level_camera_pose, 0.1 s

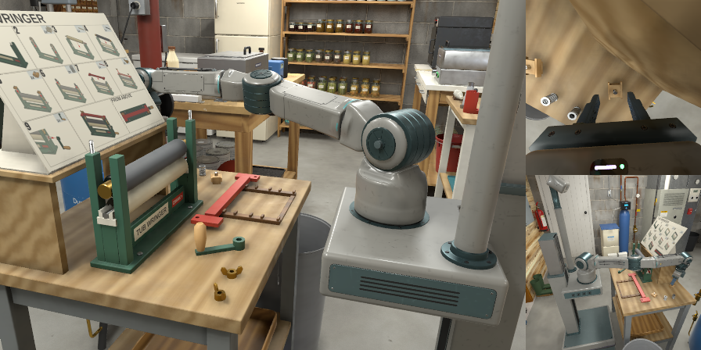R -316 391 1207, 5 99 -13, -92 -1 -40, 50. Base. Camera 461, 1 34 94, 100 -2 0
R421598552505599487408499460050 B500500500

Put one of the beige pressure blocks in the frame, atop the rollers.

R421601551505599486407499463050
